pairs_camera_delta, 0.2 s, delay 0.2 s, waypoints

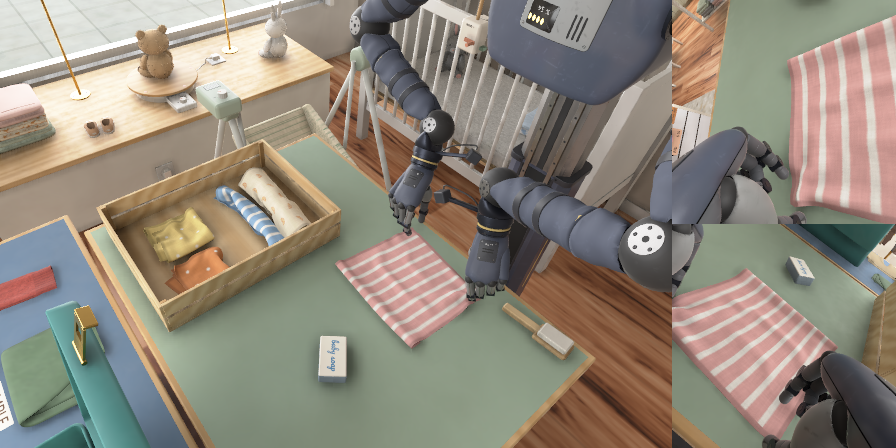R 180 1 1067, 12 72 68, -66 57 -49, 21, tips 15 22 124, 15 72 125, 6 44 74, -10 40 66, -22 39 60. L 286 125 955, 19 56 81, 33 -81 48, 22, tips 15 -21 125, 15 -72 125, 6 -43 74, -10 -41 65, -21 -39 60. Base. Camera 1604, 3 -69 -72

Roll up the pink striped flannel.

R: position x=-5 y=-10 z=-17 rotation rx=-0.5 ry=+0.0 rz=-0.1 grip=+1 thumb thumb_x=+0 thumb_y=+0 thumb_z=+0 index index_x=+0 index_y=+0 index_z=+0 middle middle_x=+0 middle_y=+0 middle_z=+0 ring ring_x=+0 ring_y=+0 ring_z=+0 little little_x=+0 little_y=+0 little_z=+0 | L: position x=-3 y=-11 z=-19 rotation rx=-1.6 ry=-1.1 rz=+5.8 thumb thumb_x=+0 thumb_y=+0 thumb_z=+0 index index_x=+0 index_y=+0 index_z=+0 middle middle_x=+0 middle_y=+0 middle_z=+0 ring ring_x=+0 ring_y=+0 ring_z=+0 little little_x=+0 little_y=+0 little_z=+0 | base forward=+0 left=+0 turn_left=+0.0
